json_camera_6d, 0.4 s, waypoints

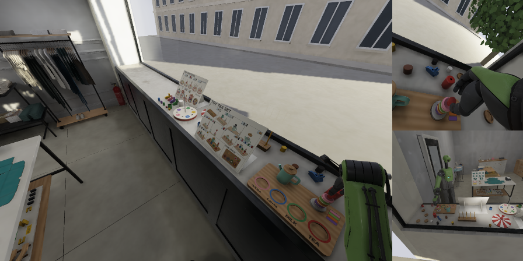R 560 243 521, 0 77 63, 97 -16 19, 28, tips 16 25 124, 24 67 126, 6 69 125, -10 40 66. Base. Camera 672, 0 -77 -63
{"arm": {"position": [0.560, 0.243, 0.521], "rotation": [-0.251, -0.613, 0.749, 0.968, -0.162, 0.192], "gripper": 0.028, "thumb": [0.016, 0.025, 0.124], "index": [0.024, 0.067, 0.126], "middle": [0.006, 0.069, 0.125], "ring": [-0.010, 0.040, 0.066]}, "base": [0.000, 0.000, 0.000]}

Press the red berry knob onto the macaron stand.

{"arm": {"position": [0.560, 0.243, 0.521], "rotation": [-0.251, -0.613, 0.749, 0.968, -0.162, 0.193], "gripper": 0.014, "thumb": [0.015, 0.031, 0.124], "index": [0.024, 0.058, 0.126], "middle": [0.006, 0.062, 0.125], "ring": [-0.010, 0.040, 0.065]}, "base": [0.000, 0.000, 0.000]}
